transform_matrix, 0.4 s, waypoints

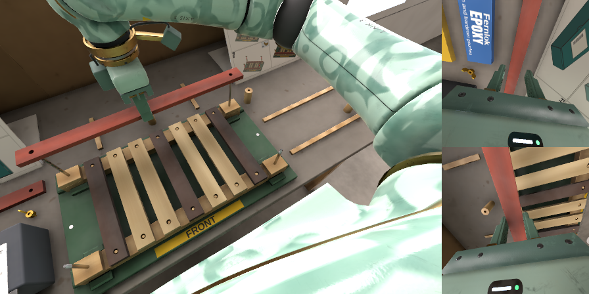R 477 -40 970, 0 1 -100, -100 1 0, 31. L 509 464 882, -1 0 -100, 100 -1 -1, 42. Base. Head -30 59. Camera 155 -34 1285, 45 -26 -86, -50 -87 0
right matrix: -0.007 -1.000 -0.001 0.477 -1.000 0.007 0.007 -0.040 -0.007 0.001 -1.000 0.970; gripper: 0.031
left matrix: 0.011 1.000 -0.013 0.509 1.000 -0.011 0.003 0.464 0.003 -0.013 -1.000 0.882; gripper: 0.042
base: 0.000 0.000 0.000
head: -0.524 1.028

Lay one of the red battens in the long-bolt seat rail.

right matrix: -0.007 -1.000 -0.001 0.477 -1.000 0.007 0.007 -0.039 -0.007 0.001 -1.000 0.959; gripper: 0.000
left matrix: 0.011 1.000 -0.012 0.509 1.000 -0.011 0.003 0.464 0.003 -0.012 -1.000 0.882
